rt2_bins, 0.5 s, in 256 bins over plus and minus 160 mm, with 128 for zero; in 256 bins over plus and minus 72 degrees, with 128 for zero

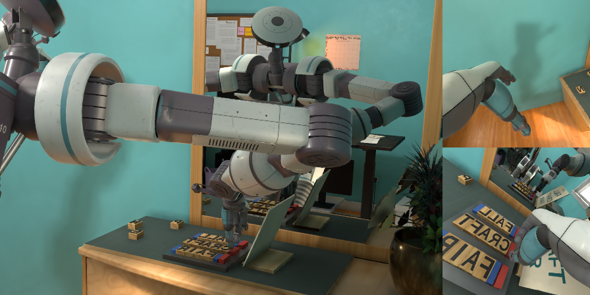R 607 -397 76, 2 -1 -100, 99 -15 2, 13, tips 22 35 153, 23 82 154, 8 54 93. L 702 304 485, 0 0 -100, -100 0 0, 119, tips 22 14 152, 30 -130 154, 6 -130 154. Camera -969 -748 649, 95 24 -17, 25 -97 3

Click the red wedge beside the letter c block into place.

0 127 127 129 128 125 141 239 128 128 128 128 127 129 129 128 128 128 128 128 128 128 128 0 128 128 128 128 128 128 128 128 128
